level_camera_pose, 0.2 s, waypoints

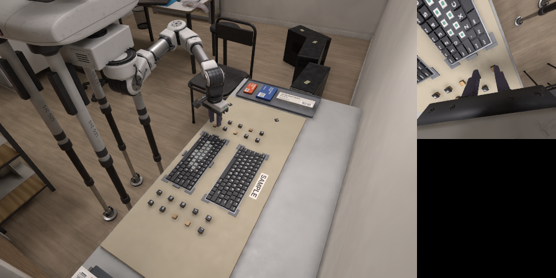R -8 748 850, -1 100 0, -71 0 71, 32. Base. Camera 807, -4 71 70, 100 5 0
R498687462499600500429500571032 B500500500

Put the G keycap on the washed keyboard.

R504687475501600500408500539032
